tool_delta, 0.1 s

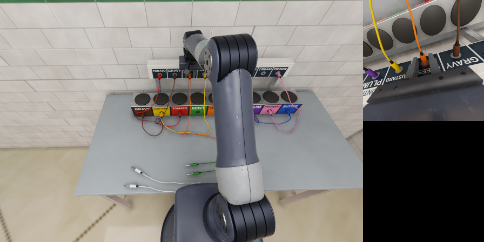R 45 558 681, -1 96 26, -100 0 -2, 28. Base. Head 0 55. Camera 1571, 0 82 57, 100 0 0

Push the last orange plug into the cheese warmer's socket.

R502500492500499500500
